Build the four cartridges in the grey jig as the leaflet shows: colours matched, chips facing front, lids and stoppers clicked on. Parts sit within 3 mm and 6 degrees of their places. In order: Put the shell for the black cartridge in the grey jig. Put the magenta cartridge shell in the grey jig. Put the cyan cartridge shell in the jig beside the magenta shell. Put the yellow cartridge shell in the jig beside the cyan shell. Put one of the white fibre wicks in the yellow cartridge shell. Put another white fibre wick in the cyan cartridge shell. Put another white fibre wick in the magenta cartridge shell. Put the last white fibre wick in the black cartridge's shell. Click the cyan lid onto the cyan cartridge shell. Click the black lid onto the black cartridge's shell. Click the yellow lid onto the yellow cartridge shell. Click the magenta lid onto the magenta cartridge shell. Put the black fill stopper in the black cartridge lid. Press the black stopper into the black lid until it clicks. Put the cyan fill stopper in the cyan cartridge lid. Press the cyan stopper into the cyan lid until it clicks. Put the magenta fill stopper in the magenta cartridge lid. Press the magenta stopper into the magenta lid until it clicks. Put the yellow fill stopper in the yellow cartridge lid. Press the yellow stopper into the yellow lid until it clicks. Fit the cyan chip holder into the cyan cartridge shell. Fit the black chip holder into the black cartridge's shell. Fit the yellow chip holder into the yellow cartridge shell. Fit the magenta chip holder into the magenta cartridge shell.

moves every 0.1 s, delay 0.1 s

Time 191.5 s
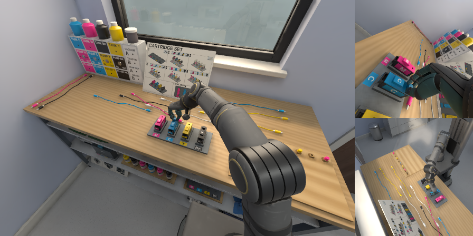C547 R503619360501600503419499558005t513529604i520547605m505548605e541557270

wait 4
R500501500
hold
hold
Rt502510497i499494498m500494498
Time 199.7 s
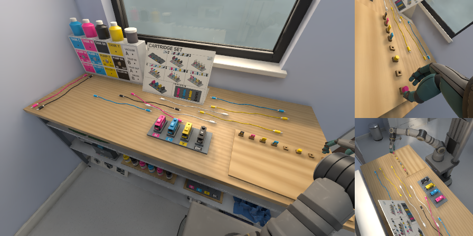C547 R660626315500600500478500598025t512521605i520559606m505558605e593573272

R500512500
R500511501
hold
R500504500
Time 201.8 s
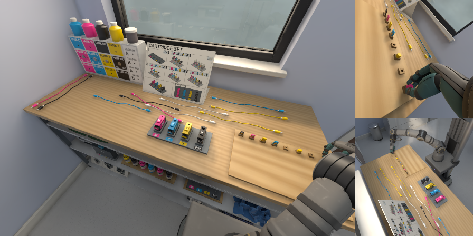C547 R660629315500600500479500598006t513529604i520547606m505548606e593573272

R477455508500498500500m500495498
R457456513500495500500
R441463517500493500500t501509497e454466494
R428474521500491500500t501510496i498494498m500494497e448465491
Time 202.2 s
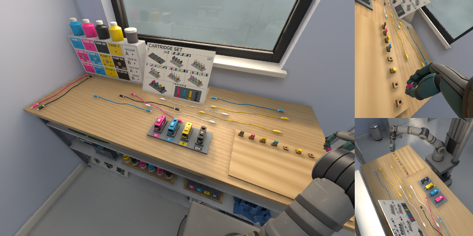C547 R651616318500600500476500597006t513529604i520547605m505548606e588567271

R422483522500490500500t501512496
R420491523500489501500
R419496523500489501500
R419499523499489501500
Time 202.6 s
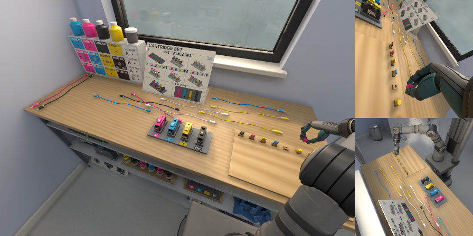C547 R627611325500600500466500594006t513529604i520547605m505548605e572556267

R418499523499489500500
R418500524500489500500
R418499524500489500500
R419500524500489501500
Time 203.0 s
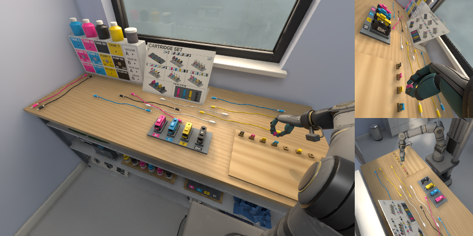C547 R601611333501600500455500589006t513529604i520547606m505548605e562551258

R419500524500489501500
R419500523500489501500
R419499523500489500500
R419499523500489500500
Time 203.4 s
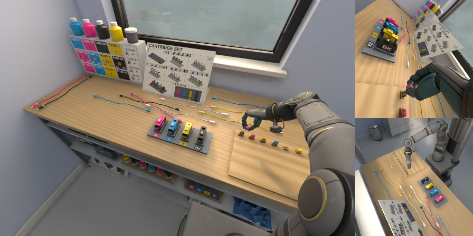C547 R575611341500600500445500583006t513529604i520547606m505548605e557549253

R419499524500489501500
R418500524500489501500
R419500524500489501500
R418500523500489501500
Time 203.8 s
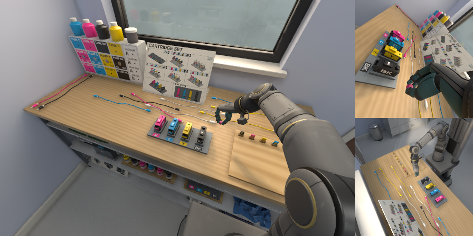C547 R550611348500600499435501576006t513529604i520547606m505548605e554549254

R419500523501489501500
R419500523501489501500e477512527
R419500523501489500500
R418501524501490500500
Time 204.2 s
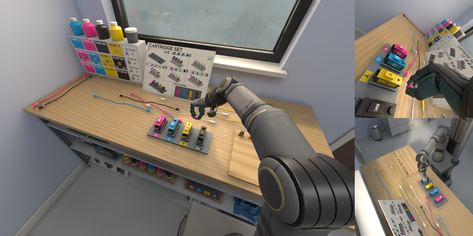C547 R524611356500600499426500568006t513529604i520547606m505548605e549552262

R419502523501491500500
R423505522500493501500
R431508520500495501500
R448512515
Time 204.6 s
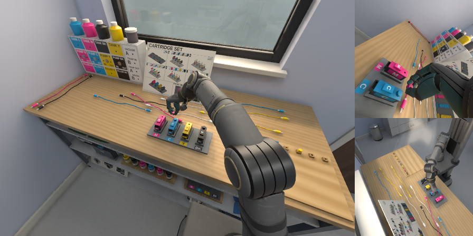C547 R498611363501600499420501560006t513529604i520547606m505548605e540558272

R467515510501498501500
R483512505
hold
hold
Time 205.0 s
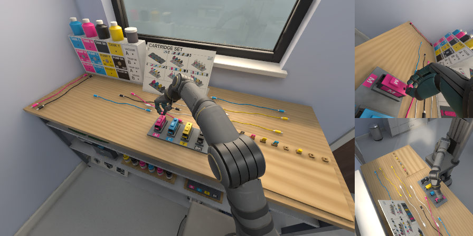C547 R487616366500600500419500559006t513529604i520547606m505548605e534565279

hold
hold
R501499500
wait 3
R502499499
hold
hold
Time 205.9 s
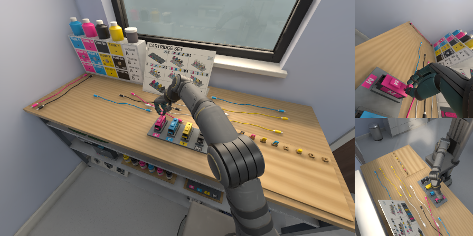C547 R487616366500600500419500558006t513529604i520547606m505548605e534565279

hold
hold
Rt501511496i499493497
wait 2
R501499500
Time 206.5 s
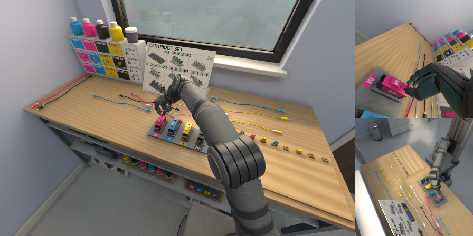C547 R487616366500600500419500558005t513529604i520547605m505548605e534565279

Rt502511497i498494498
hold
hold
hold
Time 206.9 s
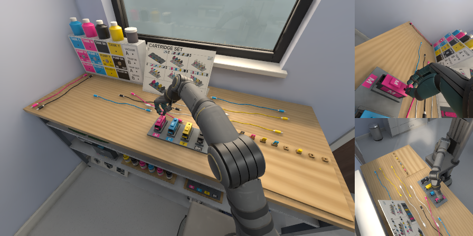C547 R487616366500600500419500558006t513529604i520547605m505548605e534565279

hold
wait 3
R501501500501500500500
R501503499503500499500
R500505499505500499500
